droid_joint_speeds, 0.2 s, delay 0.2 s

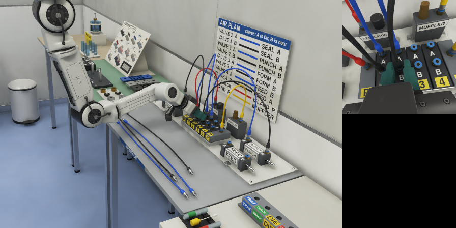R joints 25 9 -15 89 -13 -47 19, 893 -225 934, 72 -33 -61, -41 -91 1, 20. Torso joints 606. Base. Camera -377 -982 1615, 73 53 -42, 61 -79 5

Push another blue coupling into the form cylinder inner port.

[-0.02, -0.19, 0.00, 0.44, -0.02, -0.31, 0.02, 0.78, -0.001, 0.000, 0.000, 0.00]
